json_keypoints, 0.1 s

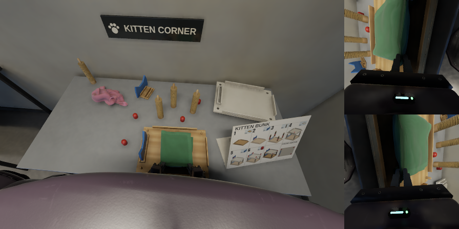R 292 -75 49, 67 28 -68, 71 2 71, 9. L 285 73 50, 69 -22 -69, -71 -3 -70, 8. Base. Camera 120 6 878, 52 5 -85, 10 -100 0
{"right": {"points": [210.9, -109.5, 130.9, 281.7, -75.7, 38.9, 302.0, -75.0, 59.3]}, "left": {"points": [202.3, 99.2, 132.2, 275.4, 72.6, 39.7, 295.4, 73.4, 59.6]}, "base": [0.0, 0.0, 0.000]}

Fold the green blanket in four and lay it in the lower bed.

{"right": {"points": [210.9, -109.8, 132.5, 277.0, -76.1, 35.8, 306.5, -75.1, 65.3]}, "left": {"points": [200.5, 98.8, 133.1, 269.3, 72.1, 36.1, 299.1, 73.2, 66.1]}}
